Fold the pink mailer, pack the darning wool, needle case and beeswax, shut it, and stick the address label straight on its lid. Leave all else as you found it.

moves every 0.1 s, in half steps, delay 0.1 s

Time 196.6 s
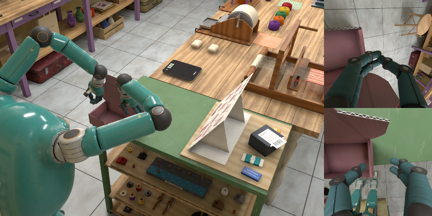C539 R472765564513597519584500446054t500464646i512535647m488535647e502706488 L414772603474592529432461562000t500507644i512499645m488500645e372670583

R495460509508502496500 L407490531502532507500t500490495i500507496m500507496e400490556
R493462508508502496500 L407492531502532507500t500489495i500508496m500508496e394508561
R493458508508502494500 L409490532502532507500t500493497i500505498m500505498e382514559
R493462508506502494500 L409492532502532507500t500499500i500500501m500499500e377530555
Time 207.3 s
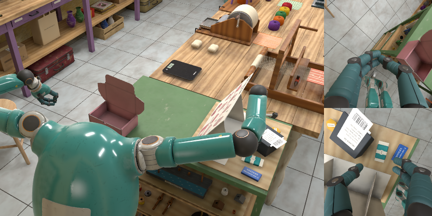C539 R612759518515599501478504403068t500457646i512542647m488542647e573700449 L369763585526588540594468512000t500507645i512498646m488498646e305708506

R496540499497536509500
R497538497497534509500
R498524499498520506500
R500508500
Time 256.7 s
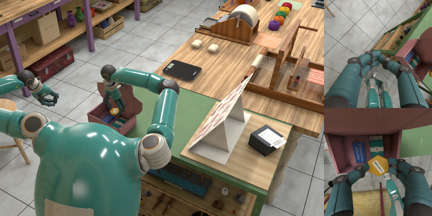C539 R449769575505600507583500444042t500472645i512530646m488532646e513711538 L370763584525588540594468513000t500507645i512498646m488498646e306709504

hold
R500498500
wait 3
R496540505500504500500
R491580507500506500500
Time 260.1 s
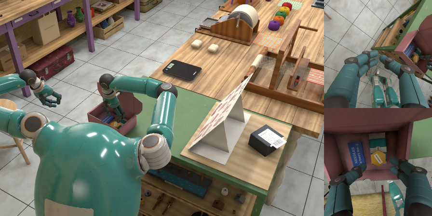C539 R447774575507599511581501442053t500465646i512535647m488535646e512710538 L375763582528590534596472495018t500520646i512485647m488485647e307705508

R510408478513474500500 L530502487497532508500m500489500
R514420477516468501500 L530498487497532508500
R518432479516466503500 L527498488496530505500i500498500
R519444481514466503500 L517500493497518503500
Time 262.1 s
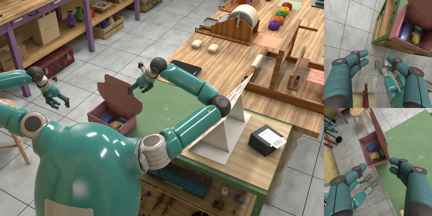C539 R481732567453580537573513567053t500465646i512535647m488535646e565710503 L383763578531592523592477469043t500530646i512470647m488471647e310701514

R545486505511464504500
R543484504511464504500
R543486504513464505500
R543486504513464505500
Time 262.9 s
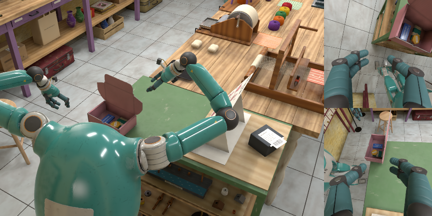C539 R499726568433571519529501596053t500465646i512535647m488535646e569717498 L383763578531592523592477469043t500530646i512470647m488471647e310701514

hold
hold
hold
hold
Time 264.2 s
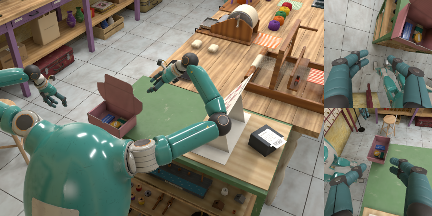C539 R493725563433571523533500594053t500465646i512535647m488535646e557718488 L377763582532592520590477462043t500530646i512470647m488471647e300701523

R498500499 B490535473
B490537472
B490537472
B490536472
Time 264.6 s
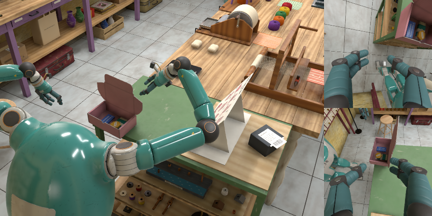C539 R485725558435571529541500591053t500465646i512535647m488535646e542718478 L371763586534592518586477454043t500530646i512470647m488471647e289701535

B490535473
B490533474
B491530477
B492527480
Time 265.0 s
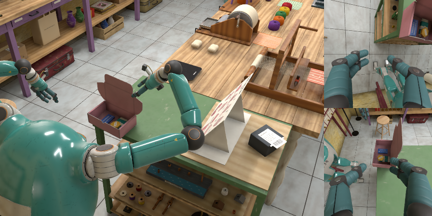C539 R478725555438571533547500588053t500465646i512535647m488535646e528718469 L366763591535592515583477449043t500530646i512470647m488471647e280701546

B494522483
B495517486
B496513490
B498508495
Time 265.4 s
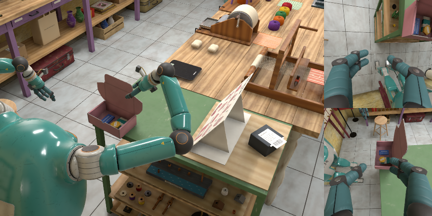C539 R473725552439571536551500586053t500465646i512535647m488535646e520718465 L363763594536592513580477444043t500530646i512470647m488471647e276701553

hold
hold
hold
hold
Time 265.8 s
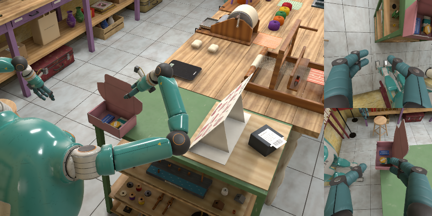C539 R473725552439571536552500586053t500465646i512535647m488535646e519718465 L363763594536592513580477444043t500530646i512470647m488471647e275701553

hold
hold
hold
hold
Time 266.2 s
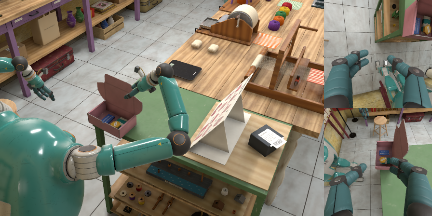C539 R473725552439571536551500586053t500465646i512535647m488535646e519718465 L363763594536592513580477444043t500530646i512470647m488471647e275701553

L542506500499502502500
L587514500499504504500
L608518501500504506500
L608516501501504504500
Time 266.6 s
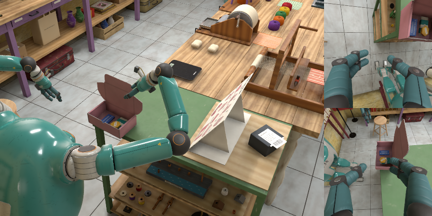C539 R473725552439571536552500586053t500465646i512535647m488535646e519718465 L378765594534593512579479443043t500530646i512470647m488471647e289693565

L604514500501504504500e609460563
L602514499499504504500e617462553
L604514500499504504500
L603518502501504503500
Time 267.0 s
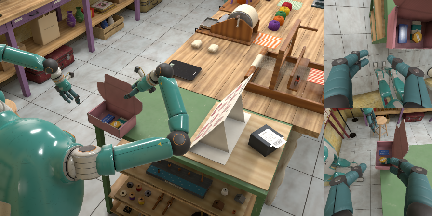C539 R473725552440571536551500586053t500465646i512535647m488535646e519718466 L401768594531595511578481440043t500530646i512470647m488471647e314685577

L596524504501504503500
L583530503501502503500
L553544506
L525558508e542522514
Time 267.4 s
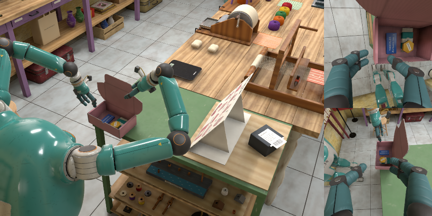C539 R473725552439571536551500586053t500465646i512535647m488535646e519718466 L418775594529595511577484439043t500530646i512470647m488471647e334687582

L507566511e527528514
L505560510e523528512
L504534508e513516506
L499514502e503508503
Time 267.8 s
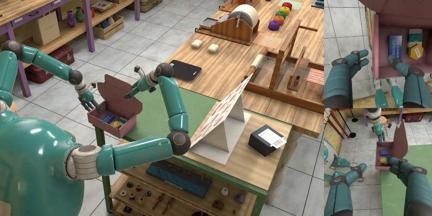C539 R473725552439571536551500586053t500465646i512535647m488535646e519718465 L420787596529595511577483439043t500530646i512470647m488471647e339692584

L500500500
hold
L500500500t500496500i500505500m500504500
Lt500495500m500505500
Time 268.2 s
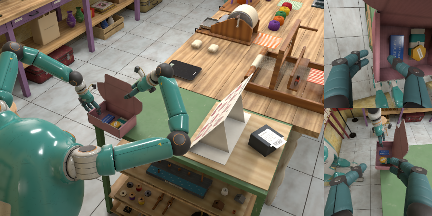C539 R473725552439571536551500586053t500465646i512535647m488535646e519718465 L420787597529595511577483439040t500529646i512472647m488472647e339693584

Lt500495500i500506500m500505500
Lt500495500i500506500m500505500
Lt500495500i500506500m500505500
Lt500495500i500506500m500505500
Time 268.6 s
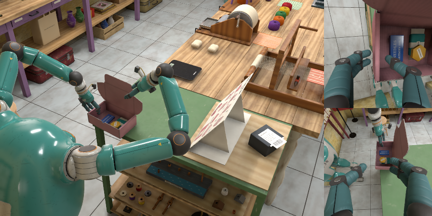C539 R473725552439571536551500586053t500465646i512535647m488535646e519718465 L420787596529595511577483439029t500523645i512478647m488477647e339693584

Lt500495500i500506500m500505500
Lt500495500i500506500m500505500
Lt500495500i500506500m500505500
Lt500495500i500501500m500505500
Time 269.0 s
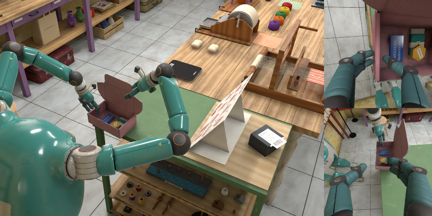C539 R473725552439571536551500586053t500465646i512535647m488535646e519718465 L420787597529595511577483439017t500518645i512484647m488483647e339693584

Lt500495500m500505500
Lt500495500m500505500
Lt500495500m500501500
Lt500495500
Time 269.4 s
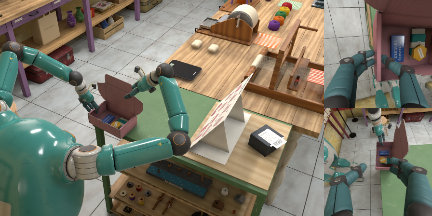C539 R473725552439571536551500586053t500465646i512535647m488535646e519718465 L420787596529595511577483439010t500512646i512484647m488486647e339693584

Lt500497499i500504499m500504499
Lt500490495i500510496m500511496
Lt500483491i500516494m500517493
Lt500481489i500515493m500518492
Lt500481489i500515494m500518492
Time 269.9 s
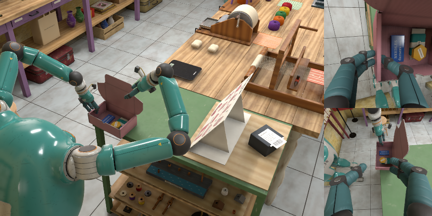C539 R473725552439571536551500586053t500465646i512535647m488535646e519718466 L420787596529595511577484439005t500510645i512488646m488488646e339693584

hold
Lt500481490
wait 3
R512506534 L508500501498498499500
R525510570 L516500501498496499500
R528514586 L520500505500494500500
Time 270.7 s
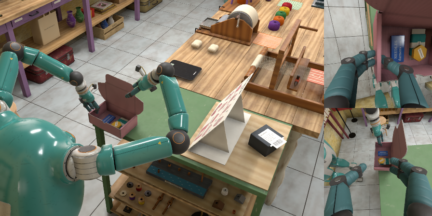C539 R476727562439571536551500586053t500465646i512535647m488535646e518718472 L422787597529595511578483440005t500510645i512488646m488488646e340693585

R528514584 L519498507500492500500
R529514582 L518498504500494500500
R529512582503500499500 L518500502500494500500
R528512584 L518502502500492500500
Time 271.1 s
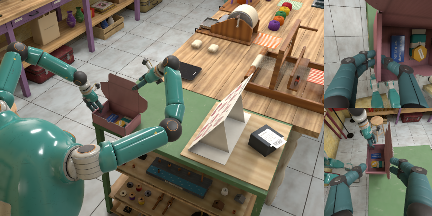C539 R482729577439571536551500586053t500465646i512535647m488535646e510718488 L425787597528595512581484444004t500510645i512488646m488488646e345693584

R526512579 L518500504
R515508549 L511498504501496498500
R507502517
hold
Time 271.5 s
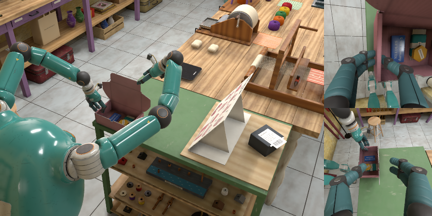C539 R485731588439571536551500586053t500465646i512535647m488535646e503715499 L428787598528595514583483446004t500510645i512488646m488488646e347693584

R501500498500500500500
L500500500
hold
R497504503t500504500i500496500m500496500
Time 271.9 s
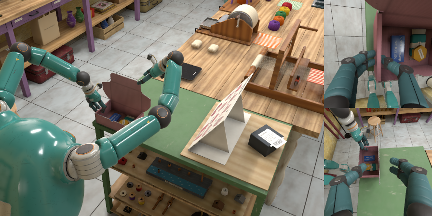C539 R485731588439571536551500586053t500465646i512535647m488535646e503715499 L428787598528595514583483446005t500510645i512488646m488488646e347693584

R476530513t500512500i500488500m500488500 Li500513495
R455558525500502500500t500512500i500488500
R450564529t500512500i500488500m500489500
R457550525t500506500i500495500m500496500
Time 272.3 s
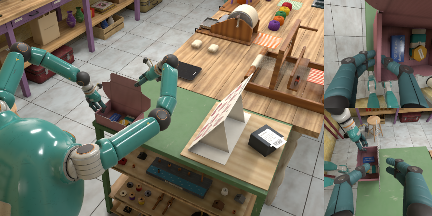C539 R478741592439571536551500586030t500476646i512523647m488524646e502721501 L428787598528595514583483446005t500510645i512488646m488488646e347693584

R476526513t500504500i500495500m500496500
R492508504t500502499i500498499m500499500
Rt500506498i500495499m500496499
Rt500502500i500499500m500500501
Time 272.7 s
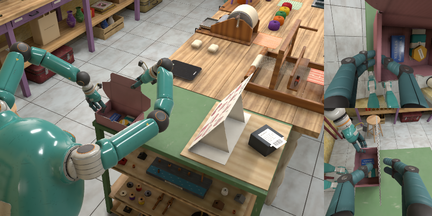C539 R475744594439571536551500586019t500482645i512518646m488520646e501723502 L428787598528595514583483446005t500510645i512488646m488488646e347693584

Rt500505499i500497499m500497499
Rt500503501i500496501m500496501
hold
Rt500503501m500496501
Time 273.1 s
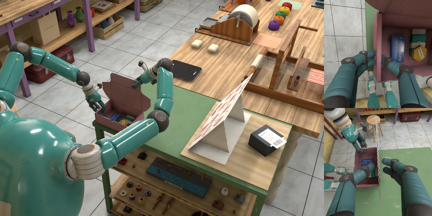C539 R475744594439571536551500586013t500486645i512515647m488517647e501723502 L428787598528595514583483446005t500510645i512488646m488488646e347693584

Rt500504500i500495500m500495500
Rt500505500i500494500m500494500
Rt500505500i500494500m500494500
Rt500505500i500494500m500494500
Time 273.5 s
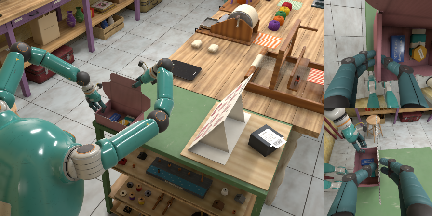C539 R475744594439571536551500586003t500490645i512510647m488512647e501723502 L428787598528595514583483446005t500510645i512488646m488488646e347693584

Rt500505500i500494500m500494500
Rt500500499i500499500m500494500
Rt500508496i500493496m500494497
Rt500516491i500487493m500489494
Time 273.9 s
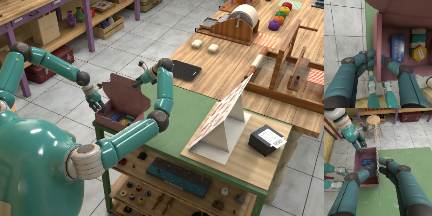C539 R475744594439571536551500586000t500491646i512507647m488507647e501723502 L428787598528595514583483446005t500510645i512488646m488488646e347693584

Rt500522487i500483491m500485491
Rt500521488i500484492
hold
R500500500503500499500t500520489m500486493
R500500500513500492500
R501500498524500485500
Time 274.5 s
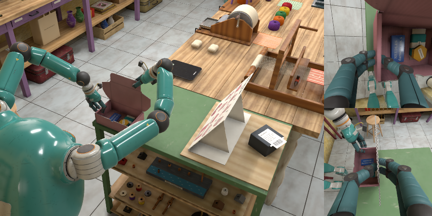C539 R475745594441571539551495586000t500493645i512507646m488507646e502724500 L428787598528595514583483446005t500510645i512488646m488488646e347693584

R501500498532500481500
R501502498534500482500
R501502498532500481500e528512457
R501502498532500481500i500481491
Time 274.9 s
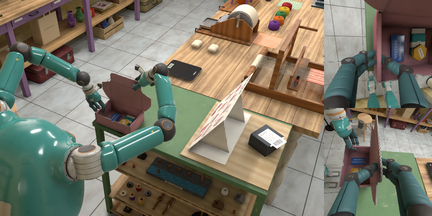C539 R475745595451567556549469581000t500493644i512509647m488506646e509728491 L428787598528595514583483446005t500510645i512488646m488488646e347693584

R500504500532498481500
R500504500532498481500
R503506499532500479500t500519490i500478489m500488494
R503508497534500480500
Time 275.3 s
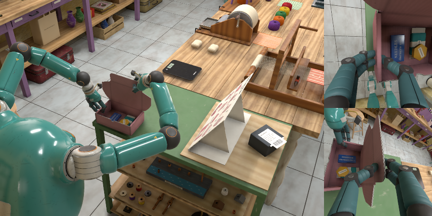C539 R475745595460559570543444571000t500494644i512511648m488505646e513731483 L428787598528595514583483446005t500510645i512488646m488489646e347693584

R503508497534500480500
R503510499532500479500
R503512499532500479500t500518490i500474487m500489494
R503512499532500479500t500517491i500475488m500490495
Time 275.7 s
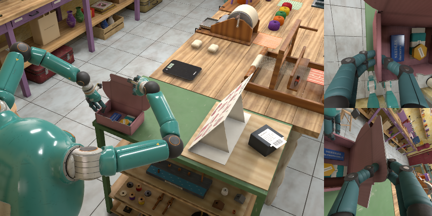C539 R475746594467545583533423555000t500494644i512513649m488505646e515736476 L428787598528595514583483446005t500510645i512488646m488489646e347693584

R504514499532500479500
R506516502532500479500
R506516502532500479500i500473487
R506516502532502479500
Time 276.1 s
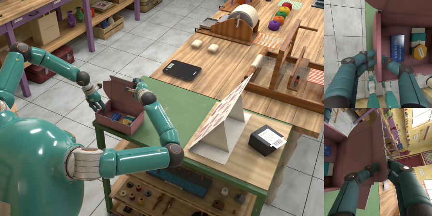C539 R475747594472528592521409534000t500494644i512513649m488506646e515743471 L428787598528595514583483446005t500510645i512488646m488489646e347693584

R506518502532502479500
R505518504532500479500
R507518505532500479500i500472486
R508518507532502479500
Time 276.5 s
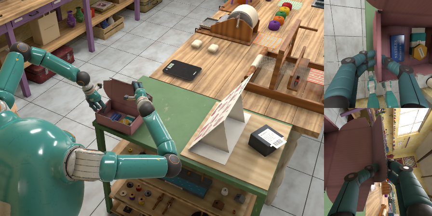C539 R475749595474509596508401511000t500494644i512513649m488506646e512755468 L428787598528595514583483446005t500510645i512488646m488489646e347693584

R508518507532502479500
R510518508532502479500
R509518510532504479500
R509520510533504478500
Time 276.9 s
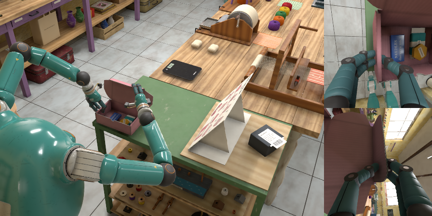C539 R475751596474489596494401487000t500494644i512513649m488506646e506767467 L428787598528595514583483446005t500510645i512488646m488489646e347693584

R510518508533502478500
R510518508530502481500t500516492i500472485
R510512508519502488500
hold
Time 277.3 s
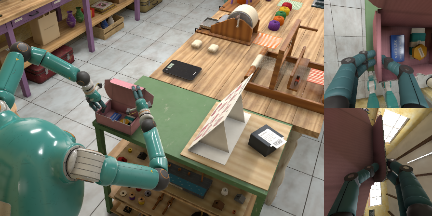C539 R476754597472474592482407468000t500494644i512512648m488505646e501774469 L428787598528595514583483446005t500510645i512488646m488489646e347693584

hold
R506502502
R506502502498502499500t500513494i500478490m500493497 Lt500485493i500509497m500513495
R504496499487502506500t500504498i500492497m500498499 L499502497t500495498i500503499m500504499
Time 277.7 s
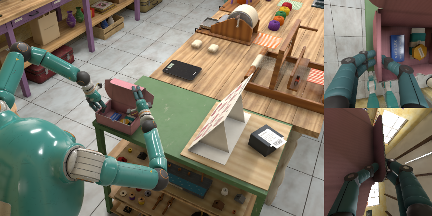C539 R476754597472474592482407468000t500494644i512512648m488506646e501774469 L428787598528595514583483446005t500510645i512488646m488489646e347693584

R503492497475502512500t500499500i500501500m500501500 L501502496t500501500i500499500m500499500
R501490496469502515500t500498500i500502500m500502500 L502502494500502500500t500502500i500498500m500498500
R501490498469502517500t500497500i500503500m500503500 Lt500503500i500497500m500497500
R499492497469500517500t500496500i500502499m500504499 Lt500504500i500496500m500496500
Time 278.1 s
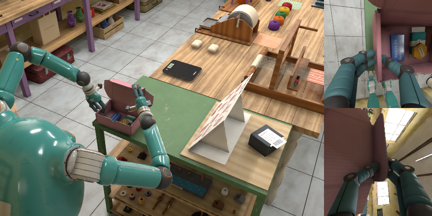C539 R476752596475489596493401487004t500492645i512517649m488508647e506768467 L428787597528595514582483446010t500513646i512486646m488487646e348693584

R498492495469500517500t500486501i500508498m500513500 Lt500514499i500488500m500488500
R498490495469500517500t500475500i500516497m500520500 Lt500517499i500485500m500485500
R498490495469500517500t500473500i500517497 Lt500514500i500488500
R498490495469500517500t500485500i500508499 Lt500507500
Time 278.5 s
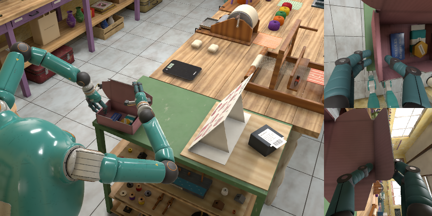C539 R475750594475510596507401512045t500467645i512532646m488526646e512757468 L428787597528595514582483446040t500530645i512472646m488473647e348693584

R497490497468500519500t500498500i500501500m500505500
R499490497468500519500t500504500
R499490496469500517500i500497500
R499492496469500517500t500502500i500498500
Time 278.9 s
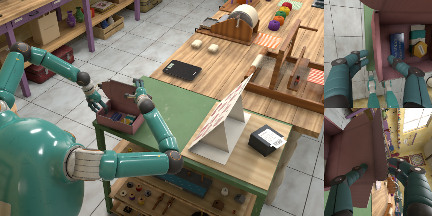C539 R475748593473528592521408534044t500468645i512530646m488529646e516745470 L428787597528595514582483446043t500531645i512471646m488471647e348693584

R499492496469498517500
R499490496469498517500
R503488492469500517500 L500494500
R512476479469500517500 L496458494
